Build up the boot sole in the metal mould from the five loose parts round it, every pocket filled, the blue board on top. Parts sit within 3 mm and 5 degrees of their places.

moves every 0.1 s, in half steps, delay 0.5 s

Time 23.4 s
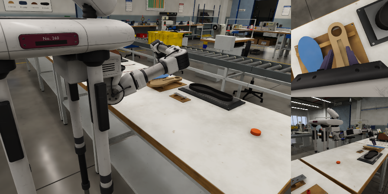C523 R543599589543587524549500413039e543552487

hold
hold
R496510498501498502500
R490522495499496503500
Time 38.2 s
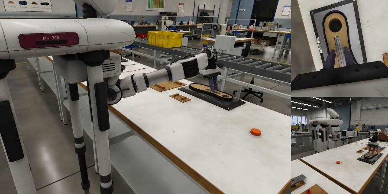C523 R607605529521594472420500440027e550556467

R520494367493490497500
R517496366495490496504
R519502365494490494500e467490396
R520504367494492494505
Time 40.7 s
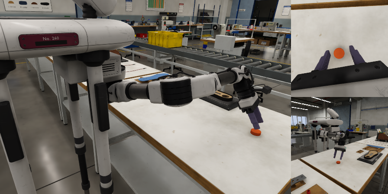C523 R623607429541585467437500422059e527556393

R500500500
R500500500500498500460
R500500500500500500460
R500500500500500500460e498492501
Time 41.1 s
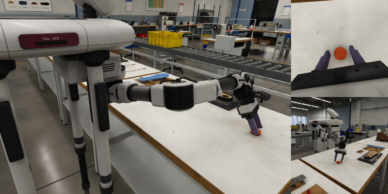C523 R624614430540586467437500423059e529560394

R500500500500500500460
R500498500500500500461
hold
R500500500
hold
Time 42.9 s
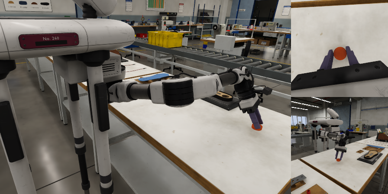C523 R624606431541586468438500422039e528556395

R495496645499448498500e532506543
R495502645500448500500e536512549
R493510646502448499500e538518552
R493516642502448499500e537522555
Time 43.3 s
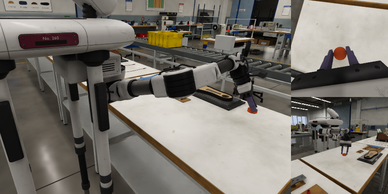C523 R624595449547586478457500410039e530551400

R493518630502454499500e534524554
R494518613500460500500e529526550
R495516581500470500500e521516541
R497510552502480499500
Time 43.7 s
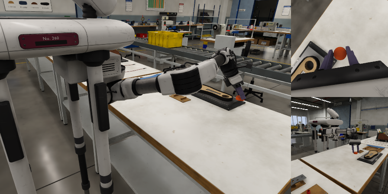C523 R623593479552585496494499400039e538552410

R498504523
hold
R500500500
hold
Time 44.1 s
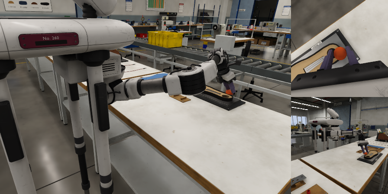C523 R621597507551585514528499404039e545557421

R502502499498500501500
R502508499496500509500
R500518500495500518500
R498522501492500521500
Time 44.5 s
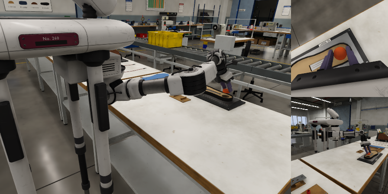C523 R620598514550585519536500407039e546558425

R500522500492500521500
R500520500
R500518500
R503510501
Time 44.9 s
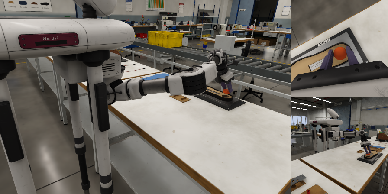C523 R621599514546587518536500407039e547559426

R506504501
R504506502503500493500
R500510500505500485500
R499510498507500481500e489500464
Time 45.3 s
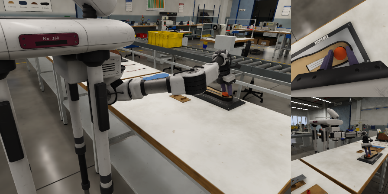C523 R621604514536592514536501407039e549561431

R496508498509500480500
R497502499506500487500
hold
R500502500
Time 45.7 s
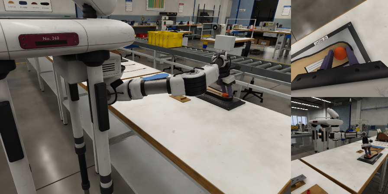C523 R621606514539591515536501407039e549562431

hold
R500502500500500500510
R500502500500500500507
hold
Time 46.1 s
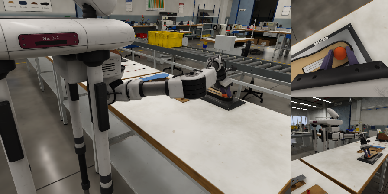C523 R621607514549585519536501407039e547562424

hold
hold
hold
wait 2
R500494500
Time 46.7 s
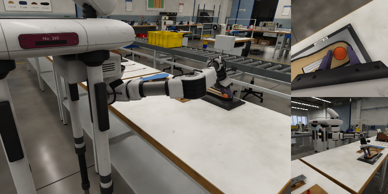C523 R621607514549585519536501407047e547562424

R499484503
R490470511
R475464521500498500503
R454464539498496501500
R434468556498496501507e500468526
R416476572500496500500e501468532
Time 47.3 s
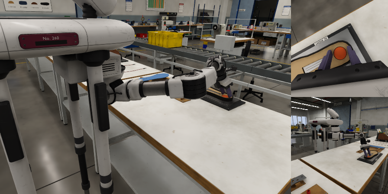C523 R621606514548585519536501407046e547562424

R406486579500494500503e503474538
R402492584499492503500e504476547
R402494584499494503504
R400494585501494502500
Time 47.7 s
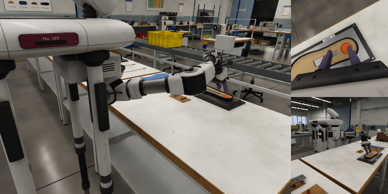C523 R614599520548586520538500407052e547559426

R400496585500494500504e505484568
R400498585498494501500e511506576
R400500585498494501503e510518583
R402506584499494503500e503510586
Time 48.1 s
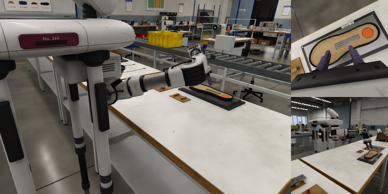C523 R594596537546586521542500409060e547553434

R400506585501494502504e494496587
R400506585501494502500e487492591
R400508585498494501504e482494594
R401510582498494501500e477498598
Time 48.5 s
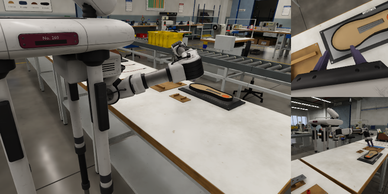C523 R572595554545586523545500411067e549551448

R399512583500492500503e471502596
R402514584500492500500e464504596
R403516583501494502503e458506595
R411514573501496502500
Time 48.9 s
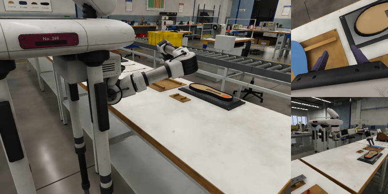C523 R551596572543587525549500413075e548551467

R424512563500494500500
R447510543
R468508528
R484502512
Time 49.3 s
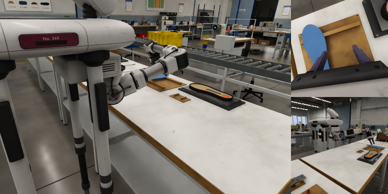C523 R530599590542587526553500415081e542551489

hold
hold
hold
R498512501499498503500
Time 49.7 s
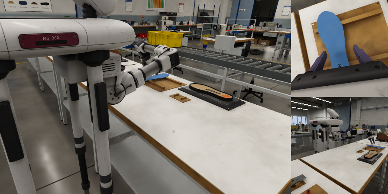C523 R516602601541587527556499417081e534553504

R494524502e503508501
R493536500499498503500e504512500
R490540499499496503500e504516502
R494532499499498503500
R498518501
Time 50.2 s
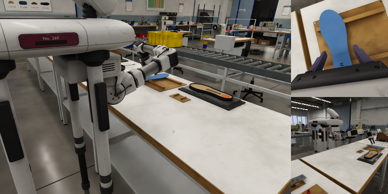C523 R514602602541587527556500417081e532554506

hold
R500502500
R500500500500500500460
R500500500500500500460
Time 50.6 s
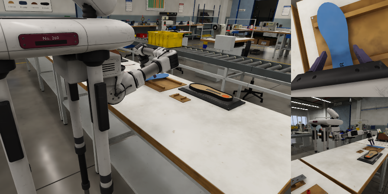C523 R513608602538588527557501418081e533557506

R500500500500500500460
hold
R500500500500500500460
R500500500500500500490
R500500500500500500490
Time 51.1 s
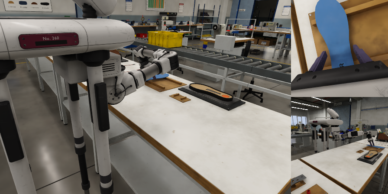C523 R513611602538588527557501418081e533558507

R500500500500500500490
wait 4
R500492500
R502482499
R506466494500506500500
R509454485500516500500
R518452469500534500500
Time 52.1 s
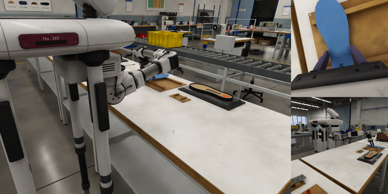C523 R513611602538588527557501418065e533558507

R531460452499550503500e497470488
R540470437499566503500e499470484
R547480425499580503500e504482483
R547484421499586506500e508490483
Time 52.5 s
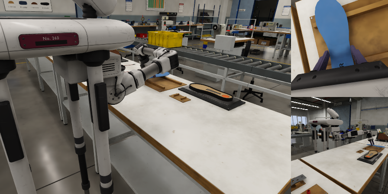C523 R513606602539588526555501416065e533556506

R543486423500586507500e512494478
R543484425503586508500e514494474
R539484428503586508500e517498470
R540484432505586508500e519498467
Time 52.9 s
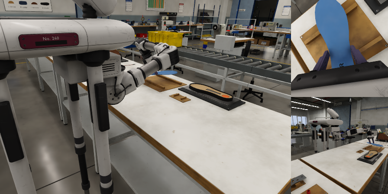C523 R520598591544589509518501402065e533551504

R539484438505586508500e512476459
R538486440506586506500e511472458
R538486445507586503500e514484455
R541492448506586501500e517496456
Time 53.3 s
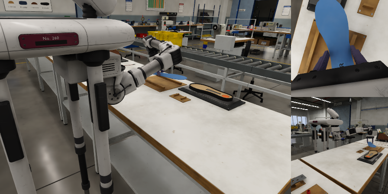C523 R529595574537592484456502410065e535549499

R543494452504586502500e517498456
R545496455503586501500e516500459
R547498458500586500500e515502460
R547504463498586501500e514504463
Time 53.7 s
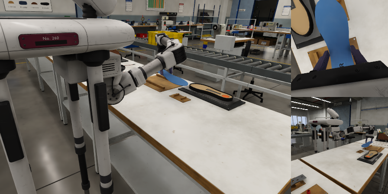C523 R537592561517594470411501454065e538545491

R550506466497586502500e513506468
R553510468497584502500e512508466
R554512470495584503500e512512466
R558514472496586505500e514516465
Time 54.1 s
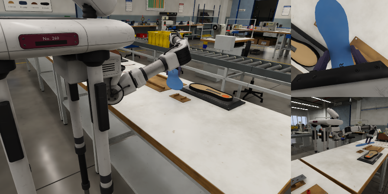C523 R547590551496595469401501516065e542545481

R560516476497586507500e516524466
R564518478498584508500
R568518480498584508500
R573518480501586509500
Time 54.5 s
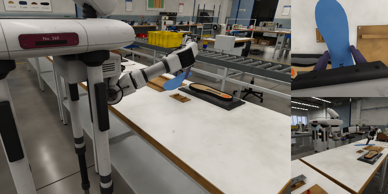C523 R557592545476594476430500571065e545546474

R575518481503586508500e512520455
R579518483502584506500e505512456
R581516482503584505500e504504455
R576512482504576502500
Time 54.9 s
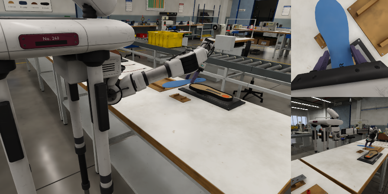C523 R571595540460591494485500599065e548551466

R569508482503566501500
R550506489503548501500
R532504494502530499500
R515502498500514500500
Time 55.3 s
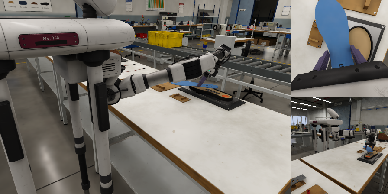C523 R587599536459589521547501589065e550555458

hold
R500500500500500500500
hold
R503500498
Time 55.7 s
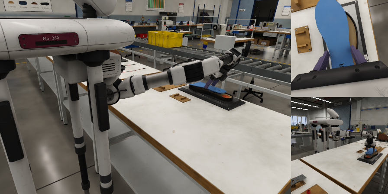C523 R600601533471588538579500561065e551556450

R515504490499500498500
R527508483
R532512480497500499500
R530512481496500498500
R519512488
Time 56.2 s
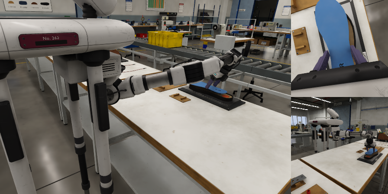C523 R601601533472588539582500558065e551556449

R507512496
R501510502
R498506504
R497504502
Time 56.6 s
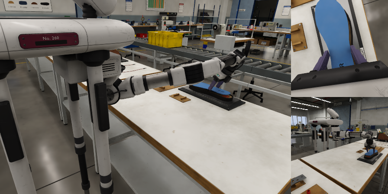C523 R606602530473588538582500558065e551558451

R498502501
hold
hold
hold
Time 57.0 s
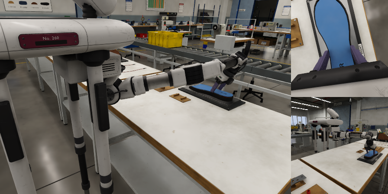C523 R609605528474589537582500558065e552560452

R498500501500500500510
hold
hold
hold
hold
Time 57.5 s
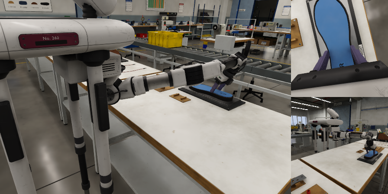C523 R608605529474589537582500558065e552560452

hold
R502494499
R500484500
R500462500500500500509
R500436500
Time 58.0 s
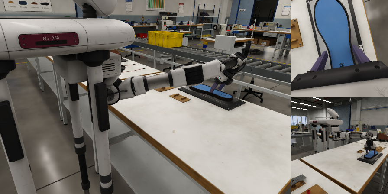C523 R608605529474589537582500558075e552560452

R500412500500502500521
R500400500
R500410500500500500519e487462544
R498436501
R500464500
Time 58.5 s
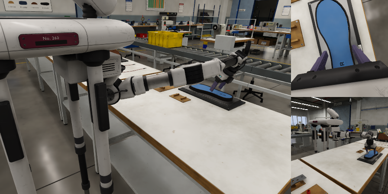C523 R608601529474589537582500558075e551558453

R500486500
hold
hold
hold
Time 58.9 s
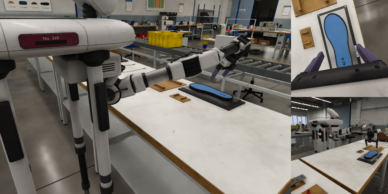C523 R608582529474589538582500557100e549551460

R499514503498500501492
R496528505498500501474
R493544507500498500500
R493556507500496500464
